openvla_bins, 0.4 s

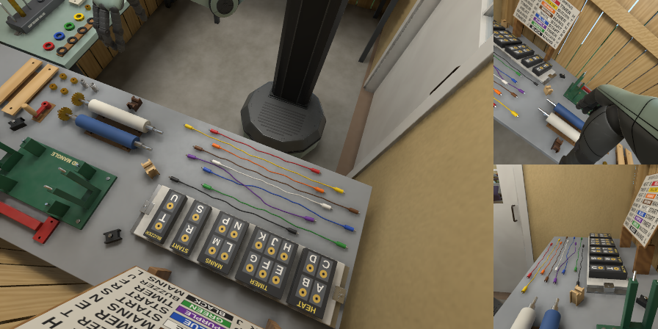R -345 -399 760, -3 41 91, -37 84 -39, 115, tips 19 -13 148, 27 125 149, 5 126 150, -16 126 145. Base. Camera 852, 2 -41 -91

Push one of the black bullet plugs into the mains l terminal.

128 128 128 128 128 128 255 128 128 128 128 128 128 128 128 128 128 128 128 209 126 116
